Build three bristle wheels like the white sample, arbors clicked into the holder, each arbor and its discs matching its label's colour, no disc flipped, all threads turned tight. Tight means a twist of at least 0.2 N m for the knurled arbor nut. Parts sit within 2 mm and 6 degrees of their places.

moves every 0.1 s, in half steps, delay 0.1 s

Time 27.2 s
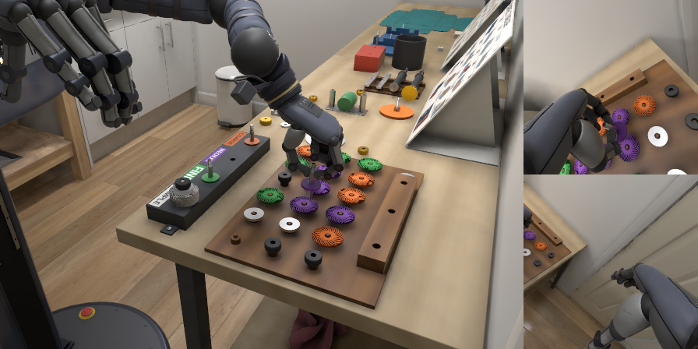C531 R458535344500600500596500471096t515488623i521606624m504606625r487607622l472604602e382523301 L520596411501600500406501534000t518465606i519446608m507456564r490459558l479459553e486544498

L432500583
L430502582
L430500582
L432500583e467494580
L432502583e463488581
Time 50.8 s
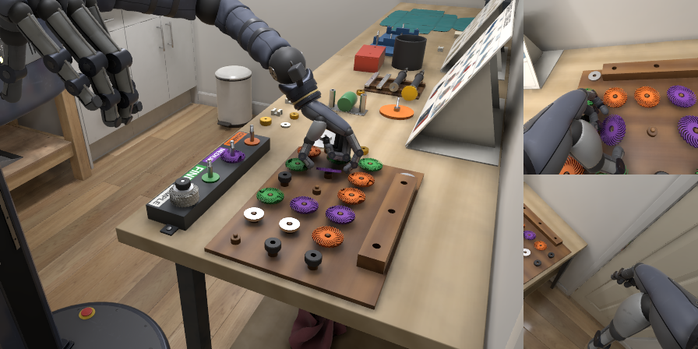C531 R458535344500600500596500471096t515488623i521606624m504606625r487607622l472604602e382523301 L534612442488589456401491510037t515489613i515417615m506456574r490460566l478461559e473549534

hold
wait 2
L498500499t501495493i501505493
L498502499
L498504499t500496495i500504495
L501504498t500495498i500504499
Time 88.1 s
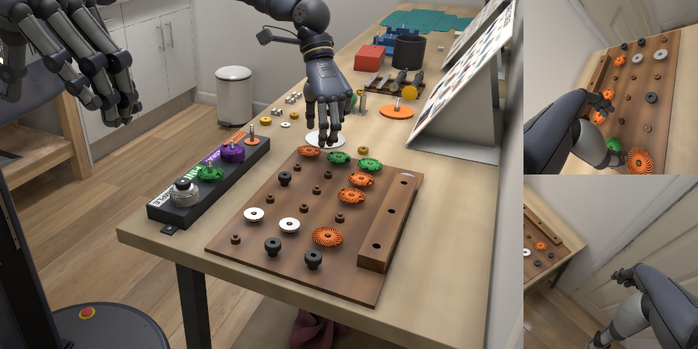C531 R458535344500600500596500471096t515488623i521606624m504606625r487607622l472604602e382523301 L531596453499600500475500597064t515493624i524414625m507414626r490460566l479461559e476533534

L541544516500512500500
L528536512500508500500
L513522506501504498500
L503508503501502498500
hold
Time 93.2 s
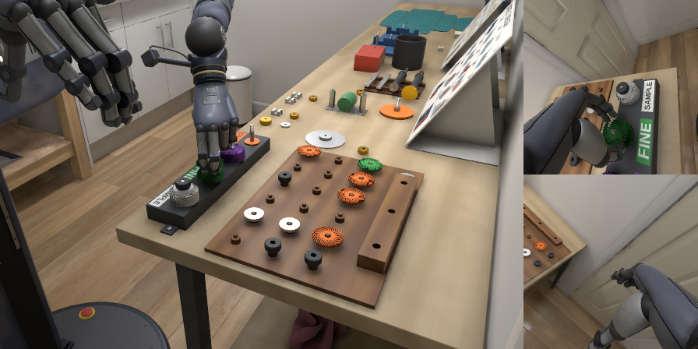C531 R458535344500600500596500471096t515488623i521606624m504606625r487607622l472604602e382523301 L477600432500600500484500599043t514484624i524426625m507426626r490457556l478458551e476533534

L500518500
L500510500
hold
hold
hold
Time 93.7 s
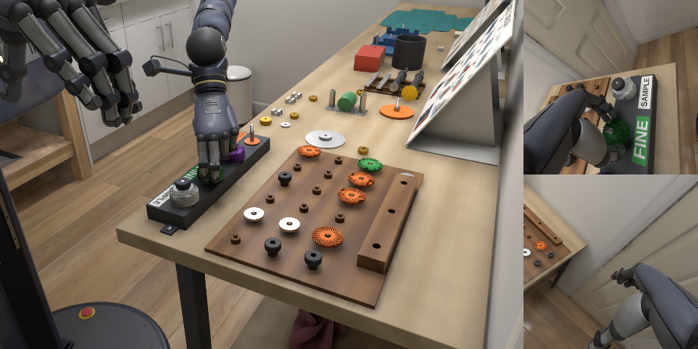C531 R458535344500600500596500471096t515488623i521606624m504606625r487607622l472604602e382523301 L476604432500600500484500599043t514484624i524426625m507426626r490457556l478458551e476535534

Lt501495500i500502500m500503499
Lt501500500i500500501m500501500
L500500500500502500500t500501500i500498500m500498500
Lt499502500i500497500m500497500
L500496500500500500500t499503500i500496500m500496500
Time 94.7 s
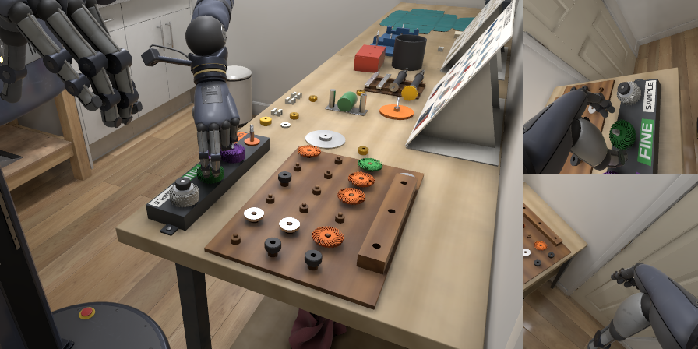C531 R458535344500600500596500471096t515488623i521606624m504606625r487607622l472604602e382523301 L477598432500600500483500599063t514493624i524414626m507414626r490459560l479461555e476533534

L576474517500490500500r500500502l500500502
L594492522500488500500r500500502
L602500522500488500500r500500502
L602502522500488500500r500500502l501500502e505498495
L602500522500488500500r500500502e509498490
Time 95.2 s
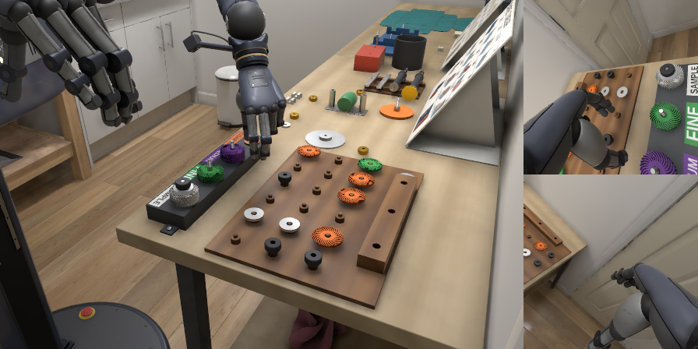C531 R458535344500600500596500471096t515488623i521606624m504606625r487607622l472604602e382523301 L500594437500600500474500596064t514493624i524414626m507413625r490459563l478461557e475529536

L602500522500488500500r500500502e510500486
L602500522501488498500l500500501
L602500522501488498500r500501501
L602500522500488500500
L599502523500488500500
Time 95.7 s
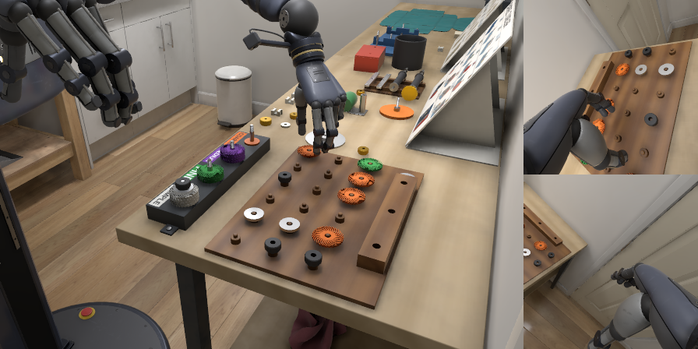C531 R458535344500600500596500471096t515488623i521606624m504606625r487607622l472604602e382523301 L527594443499600500463500593064t514493624i524414626m507413625r490460566l479461559e477530532

L596508520501488498500
L590518519501490498500e518514457
L576534517501490498500
L560544515501490498500
L543546510501492498500
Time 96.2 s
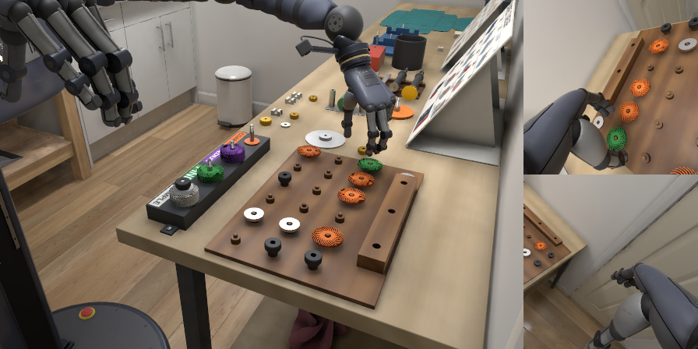C531 R458535344500600500596500471096t515488623i521606624m504606625r487607622l472604602e382522301 L551599447499600500454500589064t514493624i524414626m507413625r490460566l478461559e482535521

L529536506501494498500
L513520504
L504508501
hold
hold
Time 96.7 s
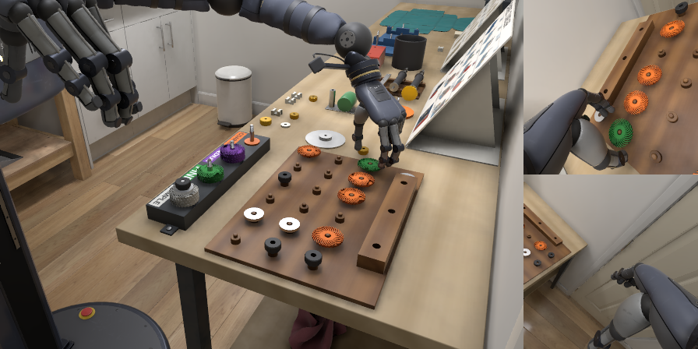C531 R458535344500600500596500471096t515488623i521606624m504606625r487607622l472604602e382523301 L556606448500600500451500587064t514493624i524414626m507413625r490460566l478461559e484540515

L500508500t501495500i500503500m500504500
L500518500t501494500i500504500m500505500
L500522500i500504500m500505500
L499518502t500495500i500505500m500505500
L500512500t500496500i500505500m500505500
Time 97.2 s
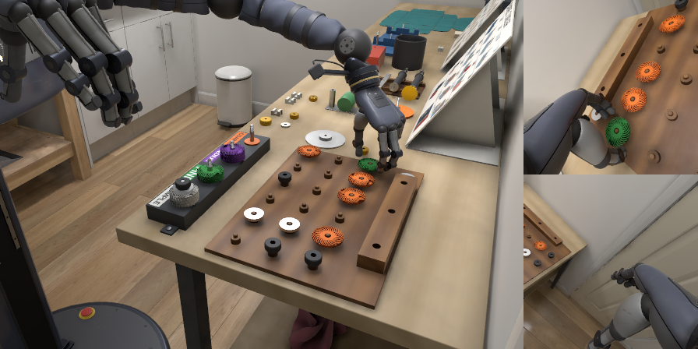C531 R458535344500600500596500471096t515488623i521606624m504606625r487607622l472604602e382523301 L556609449500600500451500587054t515488624i524418626m507418625r490460566l478461559e483542515

L500506500t500496500i500505500m500505500
Lt500496500i500505500m500505500
L500502500t500496500i500506500m500505500
Lt500501500i500506500m499500500
L498500499t500496500i500502500m500501500
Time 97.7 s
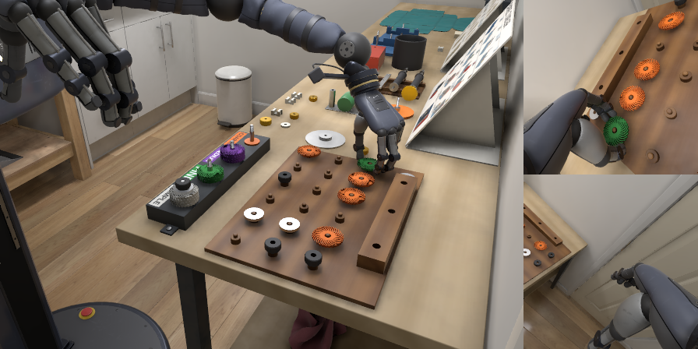C531 R458535344500600500596500471096t515488623i521606624m504606625r487607622l472604602e382523301 L556610449500600500451500587044t515484624i524425626m507425625r490460566l478461559e483543514

L498494499t500491499i499502499m500502499r500499498l500499498
L500486500t501489499i499502499m500503499r500500497l501500497
L500478500t501490499i499505499m500505499r500500497l501499497
L500472500r500500497l501499498
L498454501i500506499r500500497l501500498e504470509
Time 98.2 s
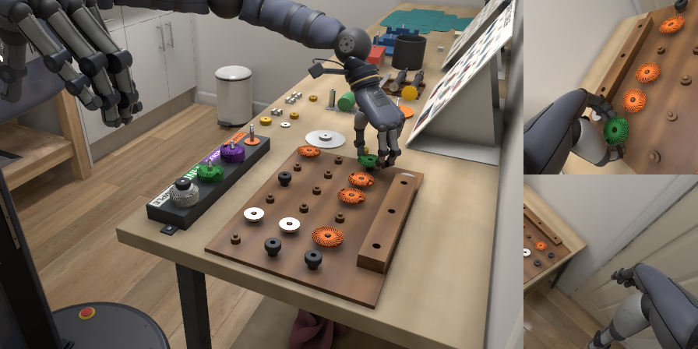C531 R458535344500600500596500471096t515488623i521606624m504606625r487607622l472604602e382523301 L556607448500600500451500587043t515483624i524425625m506425625r490460563l479460556e483542515

L488438499r500500497l500500498
L458436493
L430450485r500499497l500500498
L410472481
L400490481r500499498l500499498e478474548
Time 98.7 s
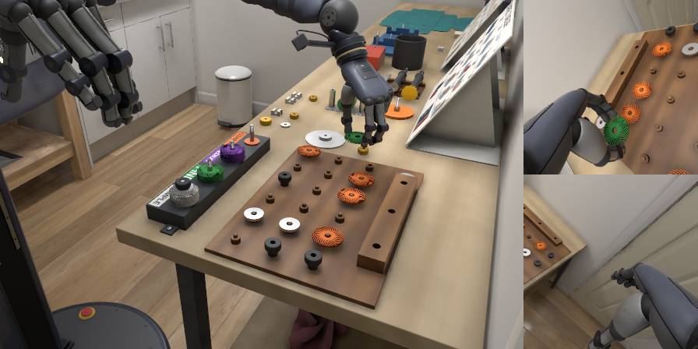C531 R458535344500600500596500471096t515488623i521606624m504606625r487607622l472604602e382523301 L546593446501600500451500587043t515483624i524425625m507425625r490459558l479460553e482533523

L396500480499500502500e478478542
L396500478r500499499e483482531
L396502478e484488527
L396500478r499499499l500499499e489490518
L396500478e489494516
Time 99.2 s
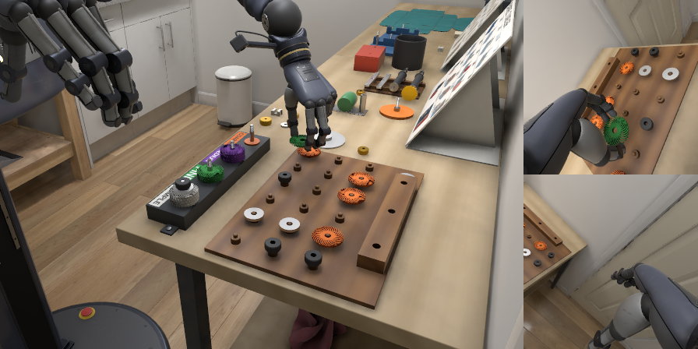C531 R458535344500600500596500471096t515488623i521606624m504606625r487607622l472604602e382523301 L518593441500600500451500587043t515483624i524425625m507425625r490458557l478459552e476527533

Re502502501 L396498478e493498511
L396502478e497506503
Re498494499 L399498476e501502496
L398502480
L404498480
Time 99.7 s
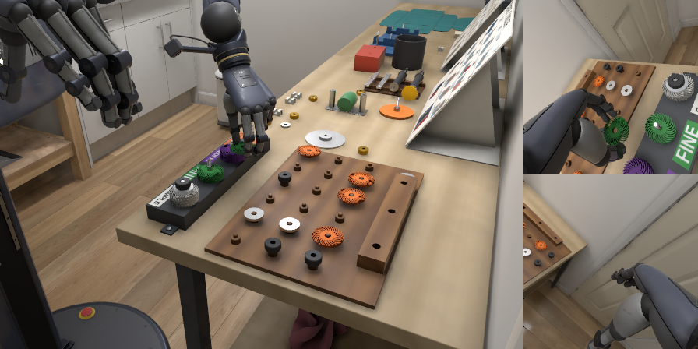C531 R458534344500600500596500471096t515488623i521606624m504606625r487607622l472604602e382523301 L490593435500600500451500587043t515483624i524425625m507425625r490458556l478458551e475527536

L428512484t502491498r500499499
L460516489
L483514495
hold
hold
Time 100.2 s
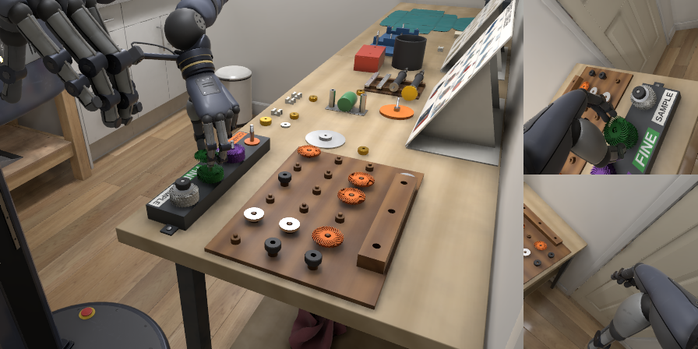C531 R458535344500600500596500471096t515488623i521606624m504606625r487607622l472604602e382523301 L477595432500600500451500587043t516483624i524425625m507426625r490457556l478458551e477531533

hold
L503502503
L505504504
L504504501
L500504500
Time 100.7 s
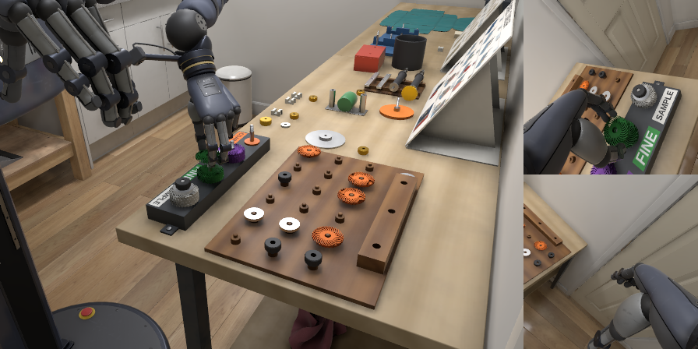C531 R458535344500600500596500471096t515488623i521606624m504606625r487607622l472604602e382523301 L477596433500600500451500587043t516483624i524425625m507426625r490457556l478458551e477531533

L498508499
L500516500
L500526500
L500530500
L500522500
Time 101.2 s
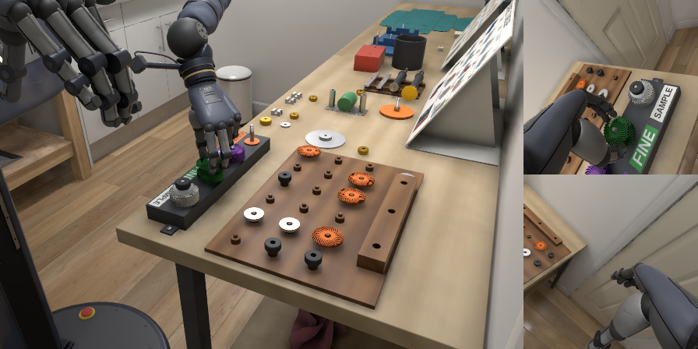C531 R458535344500600500596500471096t515488623i521606624m504606625r487607622l472604602e382523301 L477600433500600500451500587043t516483624i524425625m507426625r490457556l478458551e477533533

L499512502
hold
L500502500
hold
hold
Lt500493500i499504500m500503500
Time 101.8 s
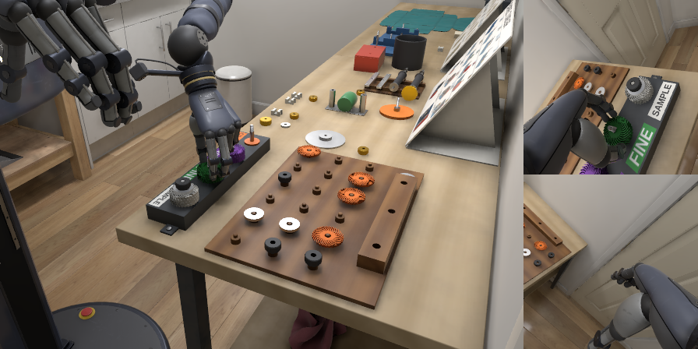C531 R458535344500600500596500471096t515488623i521606624m504606625r487607622l472604602e382523301 L477603433500600500451500587043t516484624i524425626m507426625r490457556l478458551e477535532

Lt500498500i500501500m500501500
L500500500500502500500t500501500i500499500m500499500
Lt500502500i500498500m500498500
L499496502500500500500t500503500i500497500m500497500
L500490500500498500500t500504500i500496500m500496500e502486499
L500478500t500507500i500491500m500490500r500502504l501502503
L502470501t499506500i500492500l501503504
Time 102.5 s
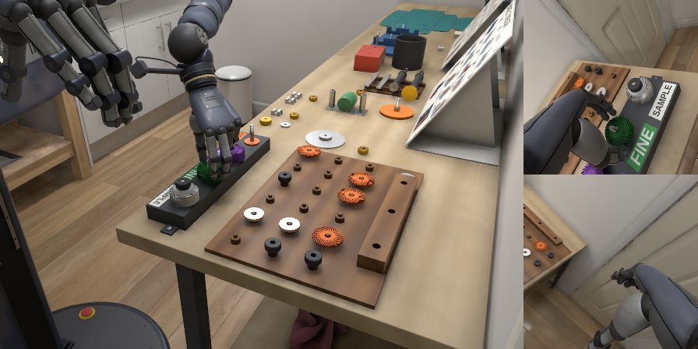C531 R458535344500600500596500471096t515488623i521606624m504606625r487607622l472604602e382523301 L477601433500600500451500587052t516488624i524421626m507421625r490457556l478458551e477534532

L518462511r500502507l500501504
L539462525500498500500l500501502
L564476540r500500504l500500502
L579492551500498500500r500500502
L586500557500498500500r500500502l501500502
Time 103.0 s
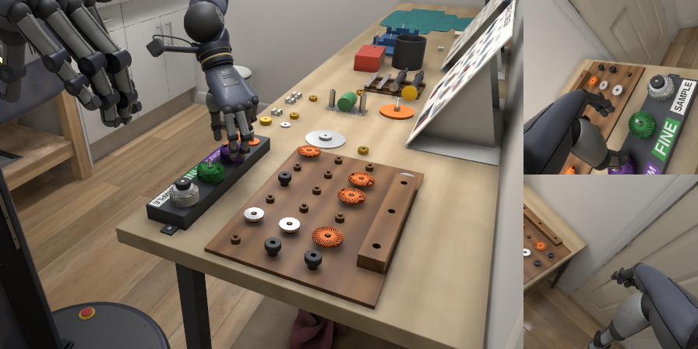C531 R458535344500600500596500471096t515488623i521606624m504606625r487607622l472604602e382523301 L487594439500600500450500587064t515493624i524414626m507414625r490460564l478461556e473528538

L588500557500496500500r500500502
L588500556l501500502
Re498500499 L588500556l500500502e488492515
L585508554500498500500e494498507
L577518550e497506503
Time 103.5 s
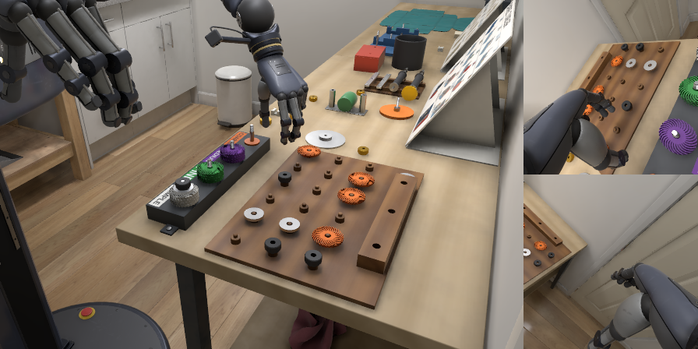C531 R458535344500600500596500471096t515488623i521606624m504606625r487607622l472604602e382523301 L511594454499600500448500586064t515493624i524414626m507414625r490460566l479461559e468527545

L565534541501498498500e503512497
L553546533501498498500
L537544523
L524538517
L512522510
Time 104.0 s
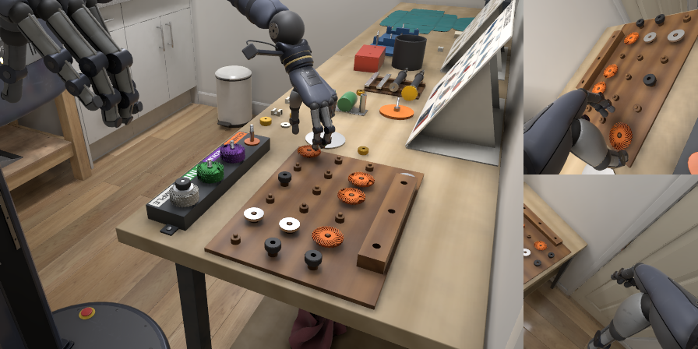C531 R458535344500600500596500471096t515488623i521606624m504606625r487607622l472604602e382523301 L526603463500600500447500585064t515493624i524414626m507414625r490460566l478461559e468530545

hold
hold
hold
hold
L500510500t500495500i500504500m500504500
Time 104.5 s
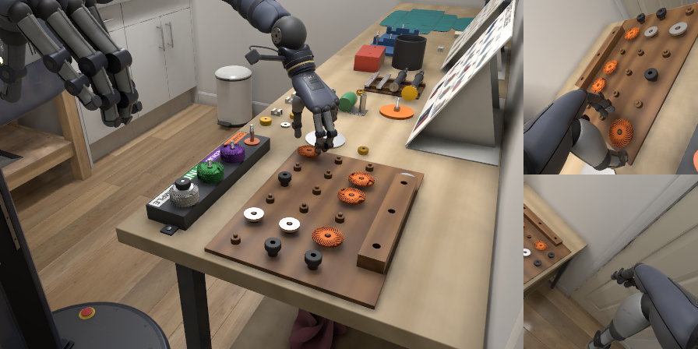C531 R458535344500600500596500471096t515488623i521606624m504606625r487607622l472604602e382523301 L527605464500600500447500585064t515493624i524414626m507414625r490460566l478461559e469531544

L501520498t500494500i500505500m500505500
L501522498t500494500m500505500
L498520499t500495500i500505500m500505500
L498514499t500496500i500505500m500505500
L500508500t500496500i500505500m500505500
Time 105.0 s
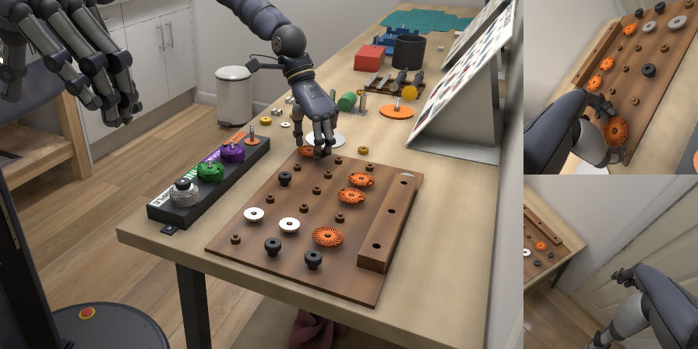C531 R458535344500600500596500471096t515488623i521606624m504606625r487607622l472604602e382523301 L527610464500600500447500585050t515486624i524421626m507421625r490460566l478461559e469533543

Lt500496500i500506500m500505500
Lt500496500i500506500m500505500
Lt500501500i499503500m499500500
Lt500496499m500501499
L499494502t501490499i499503499m500503499r500500497l501500497
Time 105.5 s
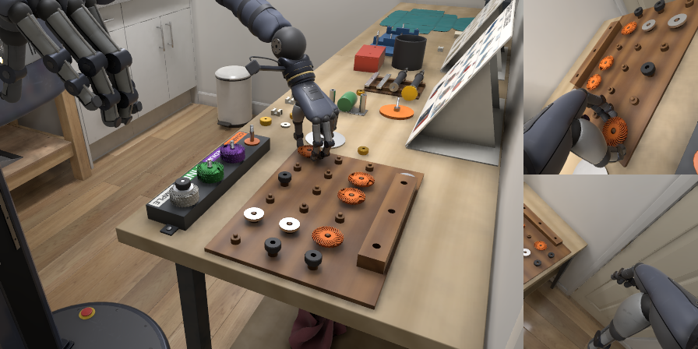C531 R458535344500600500596500471096t515488623i521606624m504606625r487607622l472604602e382523301 L527611463500600500447500585045t515485624i524426626m506425626r490460566l478461559e470533543

L499486502m500504499
L500478500i500504499m500505499r500500497
L501472498500498500500i500505499r500500497l501499498
L498458499t500491499l501499498
L491444502500498500500r500500497l500500498e490474514
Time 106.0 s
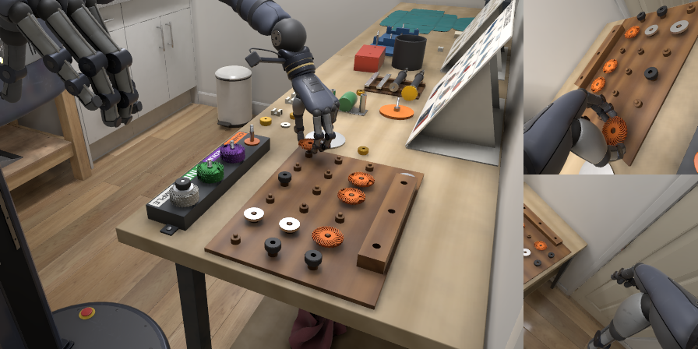C531 R458535344500600500596500471096t515488623i521606624m504606625r487607622l472604602e382523301 L527605464500600500446500584042t515483624i524426625m506425625r490460562l479460556e469532544

L467438507500498500500r500500497l500500498e477472525
L439446512500498500500e463476537
L417468516500496500500r500499497l500499498
L410488519499496502500
L408500518499496502500
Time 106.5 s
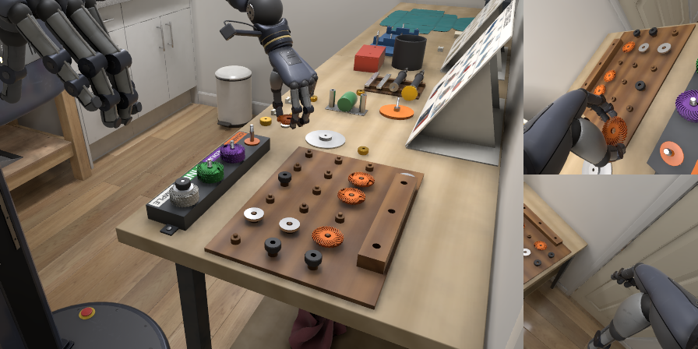C531 R458535344500600500596500471096t515488623i521606624m504606625r487607622l472604602e382523301 L513593466501600500444501583042t515483624i524426625m506425625r490459558l479459552e461527552

L414502518r500499499l500499499
L437510512
L463516506502498501500
L485514502r499499499
L496506499499500502500
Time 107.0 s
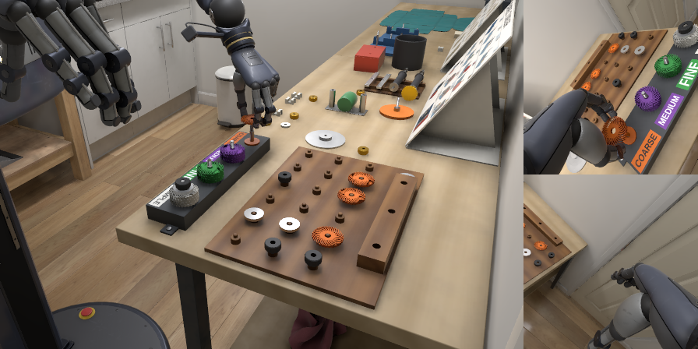C531 R458535344500600500596500471096t515488623i521606624m504606625r487607622l472604602e382523301 L496595470500600500442500581042t515483624i524426625m506425625r490458557l478458551e450529561

hold
hold
L500502500
L501508498
L501514498
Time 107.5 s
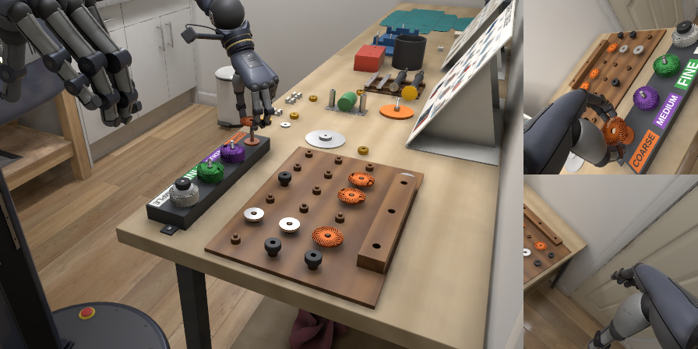C531 R458535344500600500596500471096t515488623i521606624m504606625r487607622l472604602e382523301 L496596470500600500442500582042t515483624i524426625m506425625r490458556l478458551e450529561

L500518500
L499524502
L500530500
L500532500
L500530500
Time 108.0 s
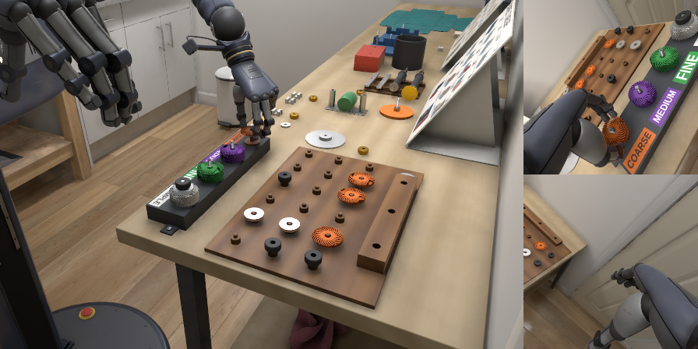C531 R458535344500600500596500471096t515488623i521606624m504606625r487607622l472604602e382523301 L496602470500600500442500582042t515483624i524426625m506425625r490458556l478458551e451530560

L500520500
L500512500
hold
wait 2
Lt501495500i500502500m500502500
Lt500499500i500500501m500501500
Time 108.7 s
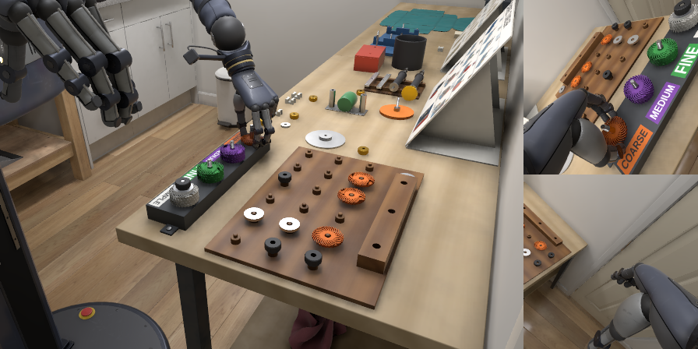C531 R458535344500600500596500471096t515488623i521606624m504606625r487607622l472604602e382523301 L496606470500600500442500582042t515483624i524426625m506425625r490458556l478458551e452532559

L500500500500502500500t500501500i500498500m500499500
Lt500503500i500497500m500497500
L500496500t500504500i500496500m500496500
L500490500500498500500t500507500i500491500m500492500r500501502l500501501
L500482500t500507500i500491500m500492500r501503503l500500503
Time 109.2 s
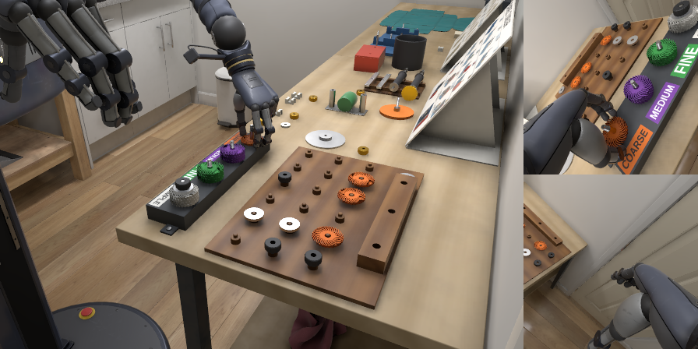C531 R458535344500600500596500471096t515488623i521606624m504606625r487607622l472604602e382523301 L496606470500600500443500582051t515487624i524422626m506421626r490458556l478458551e452532559

L500476500t500504500r500501506l500501503
L498468499i499497500r500501504l501503504
L503462497m500499500r500500503l501502505e499486504
L523460486500502500500r500500502e516484488
L545462471r500500502e539482471
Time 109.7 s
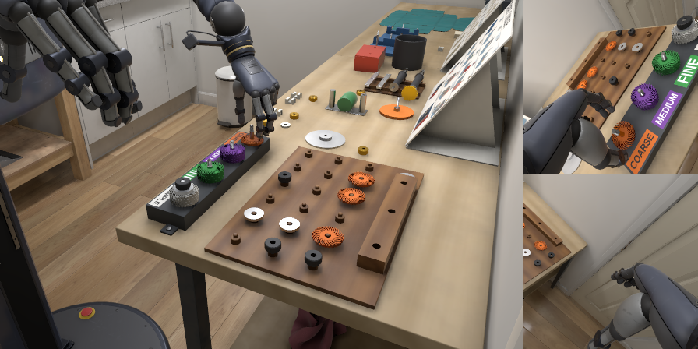C531 R458534344500600500596500471096t515488623i521606624m504606625r487607622l472604602e382523301 L497598469500600500442500582063t515493624i523414626m506414625r490460562l479461557e451530560

L569476455500504500500r500500502l500500502e561486451
L586492443500504500500r500500502e573488437
L594500439500504500500r500500502e574492429
L594498439501506498500
L591498440501506498500
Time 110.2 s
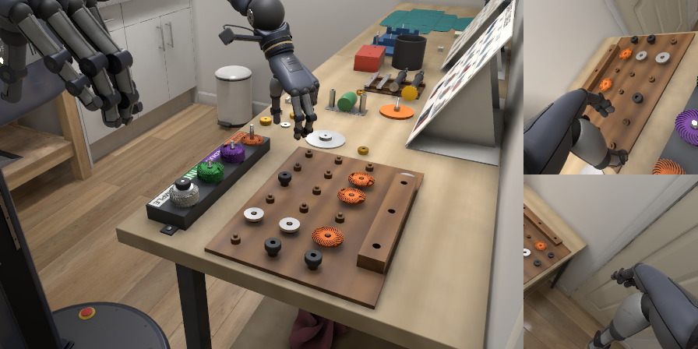C531 R458535344500600500596500471096t515488623i521606624m504606625r487607622l472604602e382523301 L517594455499600500445500584063t515493624i523414626m506414625r490460566l478461560e466526547

L589500440
L589508441500504500500
L584516444e544518415
L571532453499504498500e533524424
L558546462499504498500
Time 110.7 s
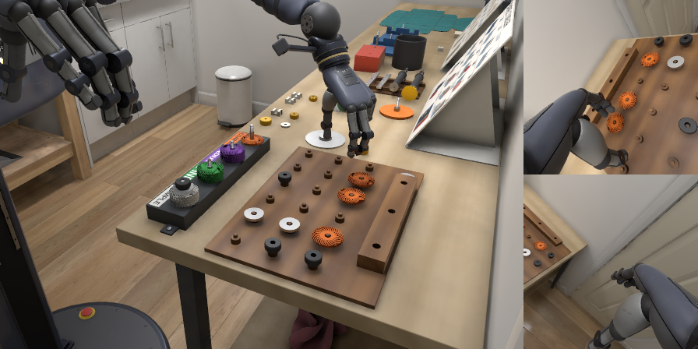C531 R458535344500600500596500471096t515488623i521606624m504606625r487607622l472604602e382523301 L540596440499600500449499586063t515493624i523414626m506414625r490460566l478461560e481529524

L542550476
L527542485501502498500
L512524493
L504510499
hold
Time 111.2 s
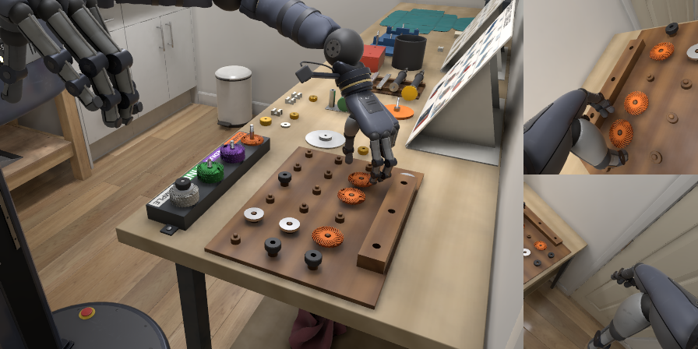C531 R458535344500600500596500471096t515488623i521606624m504606625r487607622l472604602e382523301 L549605434500600500451500587063t515493624i523414626m506414625r490460566l478461560e485537511

hold
L499510502t500496500i500503500m500504500
L499520502t500495500i500504500m500505500
L498522499m500505500
L498518499t500496500i500504500m500505500
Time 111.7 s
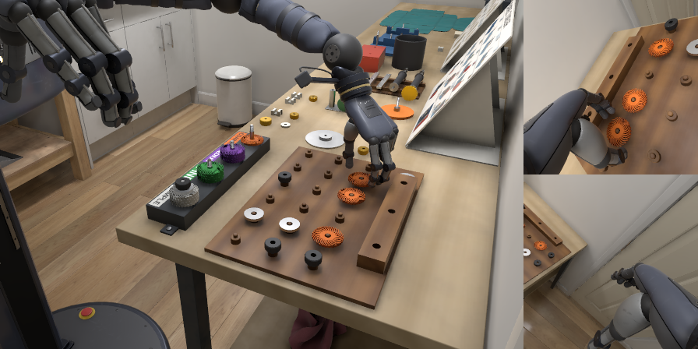C531 R458535344500600500596500471096t515488623i521606624m504606625r487607622l472604602e382523301 L549608434500600500451500587056t515489624i523417626m506418626r490460566l478461560e485538511

L500514500t500496500i500504500m500505500
L500508500t500496500i500505500m500505500
Lt500496500i500505500m500505500
Lt500496500i500505500m500506500
Lt500501500i500506500m500500499
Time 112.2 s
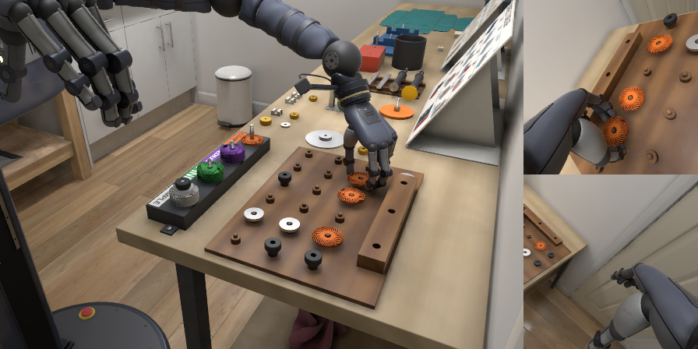C531 R458535344500600500596500471096t515488623i521606624m504606625r487607622l472604602e382523301 L549611434500600500451500587045t515485625i523424626m506424626r490460566l478461560e485540510

Li500506500
L499494502t500496499i500502499m500503499
L499486502t501490499i500503499m500506499r500500498l501500498
L499478502t501489499r500500497
L499470502i499504499r500500497l501499497
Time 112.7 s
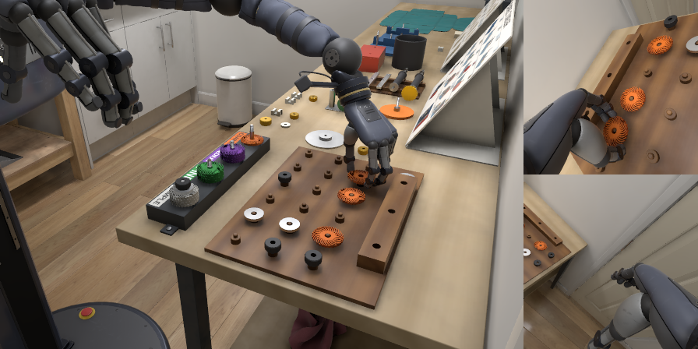C531 R458535344500600500596500471096t515488623i521606624m504606625r487607622l472604602e382523301 L549609434500600500451500587043t515484624i524426625m506426625r490460565l479461559e485540511

L498450501500498500500m500505499r500500497e499466512
L488434507i499505499r500500497l501500497e498454522
L460436524500496500500r500500497l500500498
L431454545
L415474560500496500500r500499497l500500498
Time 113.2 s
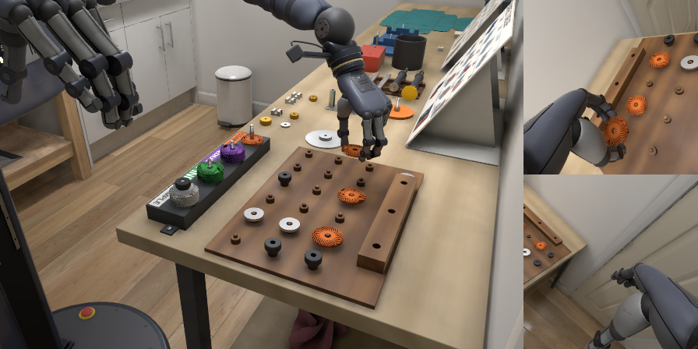C531 R458535344500600500596500471096t515488623i521606624m504606625r487607622l472604602e382523301 L543595438500600500449500586043t515484624i523426625m506426625r490460560l479460555e484531517

L408492564499494502500
L406500563r500499498l500499498e447484587
L406502561499496502500e442486582
L406502561500496500500i500504500r500499498l500499498
L406500563502496501500
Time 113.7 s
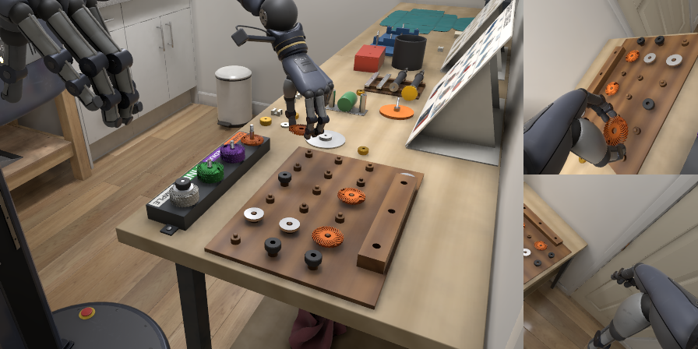C531 R458535344500600500596500471096t515488623i521606624m504606625r487607622l472604602e382523301 L519593455500600499445501584043t515484624i523426625m506426625r490459557l478459552e471525541

L406500563501496502500
L411502559499496502500r499498499l500499499
L434510544
L460518526502498501500
L482516512
